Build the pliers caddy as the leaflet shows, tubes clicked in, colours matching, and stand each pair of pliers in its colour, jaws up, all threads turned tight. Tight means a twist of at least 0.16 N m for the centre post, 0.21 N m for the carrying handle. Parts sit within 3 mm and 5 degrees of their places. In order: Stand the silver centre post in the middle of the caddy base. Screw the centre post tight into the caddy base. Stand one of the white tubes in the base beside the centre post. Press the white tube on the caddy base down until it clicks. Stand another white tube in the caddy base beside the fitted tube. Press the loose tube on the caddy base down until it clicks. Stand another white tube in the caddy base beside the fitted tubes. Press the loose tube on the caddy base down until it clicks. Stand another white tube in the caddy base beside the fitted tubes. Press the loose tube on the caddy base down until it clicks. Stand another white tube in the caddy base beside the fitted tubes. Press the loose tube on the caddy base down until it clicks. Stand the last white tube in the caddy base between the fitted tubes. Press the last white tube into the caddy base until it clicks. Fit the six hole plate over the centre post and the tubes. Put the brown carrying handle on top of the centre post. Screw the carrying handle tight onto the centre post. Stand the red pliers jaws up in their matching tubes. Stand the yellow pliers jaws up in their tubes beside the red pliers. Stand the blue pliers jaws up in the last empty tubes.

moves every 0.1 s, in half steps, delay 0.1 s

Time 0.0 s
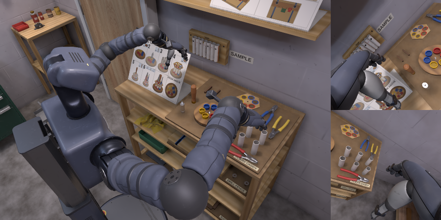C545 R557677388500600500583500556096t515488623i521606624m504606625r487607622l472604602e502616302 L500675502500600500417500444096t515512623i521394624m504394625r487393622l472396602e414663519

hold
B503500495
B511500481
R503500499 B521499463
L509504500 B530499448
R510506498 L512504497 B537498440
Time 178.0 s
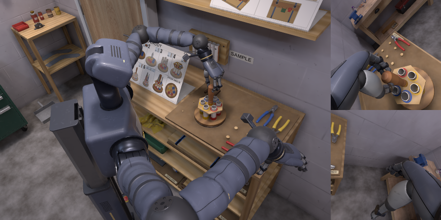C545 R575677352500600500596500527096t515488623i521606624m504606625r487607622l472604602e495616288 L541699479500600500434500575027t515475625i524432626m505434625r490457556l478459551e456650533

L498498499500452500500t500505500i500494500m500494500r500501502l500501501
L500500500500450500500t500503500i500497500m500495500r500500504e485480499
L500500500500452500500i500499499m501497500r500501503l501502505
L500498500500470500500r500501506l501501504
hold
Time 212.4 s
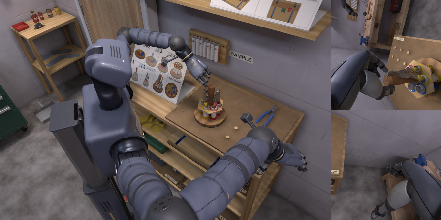C545 R575677351500600500596500527096t515488623i521606624m504606625r487607622l472604602e495616288 L529687479542589517461501592020t515478625i515428625m506456574r490460566l479461559e436653537

L463498547483460532500
L461506550480458533500e464506501
L461510550477458531500e462512500
L461510550476460528500e461518499
L466508544478466523500
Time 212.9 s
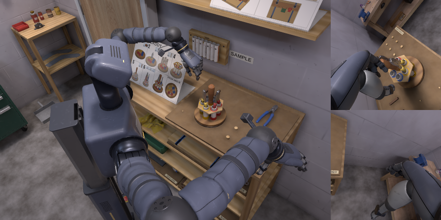C545 R575677352500600500596500527096t515488623i521606624m504606625r487607622l472604602e495616288 L518689492509599508430501571020t515478625i515428625m506456574r490460566l479461559e427656537

L474506532483474517500
L484504519490484511500
hold
L500500500
L500500500500500500500
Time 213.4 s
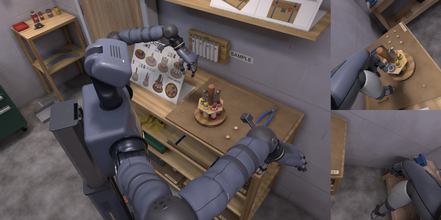C545 R575677352500600500596500527096t515488623i521606624m504606625r487607622l472604602e495616288 L514690497500600500421500561020t515478625i515428625m506456574r490460566l479461559e423659537

hold
B500500502
B500500507
B501500515
B502500523
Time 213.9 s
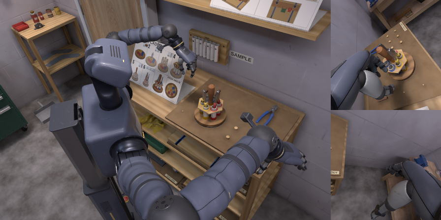C545 R576677354500600500596500529096t515488623i521606624m504606625r487607622l472604602e498616289 L512690498500600500420500560020t515478625i515428625m506456574r490460566l479461559e420659537

R501500503 B502500531
L499500502 B502500538
B502500545
R499498502 L497500501 B503500551
B503500557
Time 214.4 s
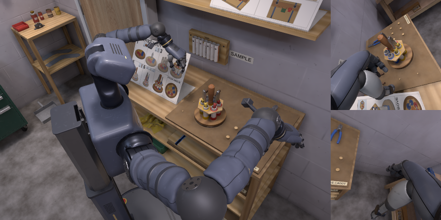C545 R582677377500600500590500543096t515488623i521606624m504606625r487607622l472604602e514616301 L496690509500600500412500547020t515478625i515428625m506456574r490460566l479461559e400659534

R499500502 B503500562
L499500502500498500500 B504500568
B505500572
R499500502 B505500577
B504500580
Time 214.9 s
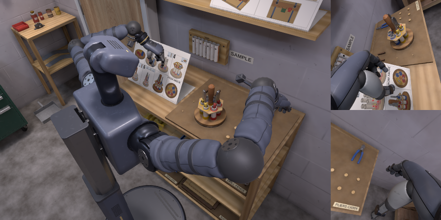C545 R583677416500600500577500564096t515488623i521606624m504606625r487607622l472604602e537616326 L467690523500600500403500523020t515478625i515428625m506456574r490460566l479461559e368659522

L498500499 B505500583
R498498499 B505500584
B505500586
B505500586
B506500585
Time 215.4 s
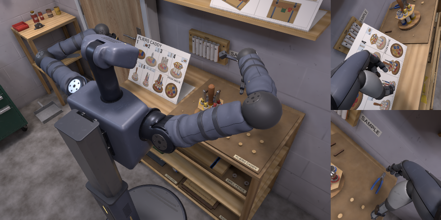C545 R572677463500600500553500585096t515488623i521606624m504606625r487607622l472604602e555615362 L428690529500600500400500491020t515478625i515428625m506456574r490460566l479461559e334659497

B505500585
B505500583
B505500580
B505500577
B505500574
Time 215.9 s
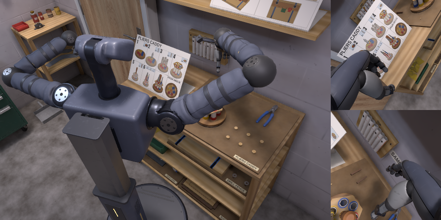C545 R544677506500600500523500597096t515488623i521606624m504606625r487607622l472604602e562615402 L388690522500600500408500460020t515478625i515428625m506456574r490460566l479461559e310659464

B504500568
B504499563
B504499557
B504499550
R503500499 L502500501 B503499544
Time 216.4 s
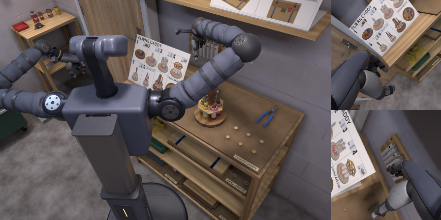C545 R522677527500600500503500600096t515488623i521606624m504606625r487607622l472604602e558615432 L365690511500600500418500442020t515478625i515428625m506456574r490460566l479461559e299659436

B502499537
B502499529
L503498499 B502499521
R503500499 B501499514
R504500500 L503500504500502500500
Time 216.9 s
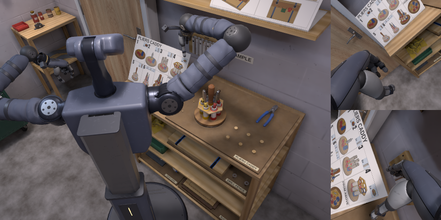C545 R509677536500600500493500600096t515488623i521606624m504606625r487607622l472604602e555616445 L354690504500600500425500434020t515478625i515428625m506456574r490460566l479461559e297659423

hold
hold
hold
hold
hold
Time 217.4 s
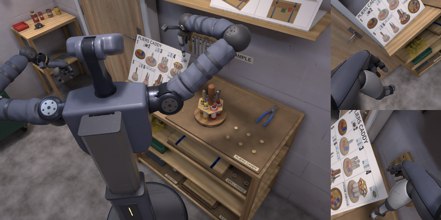C545 R509677535500600500493500600096t515488623i521606624m504606625r487607622l472604602e555616445 L355690504500600500424500435020t515478625i515428625m506456574r490460566l479461559e297659423

hold
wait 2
Ri498500500m500487500r500495501
Ri496500500m500461491r500472499l501485506
Ri495500500m501444468r501440477l505454502
Rm502455454r502442452l507437477
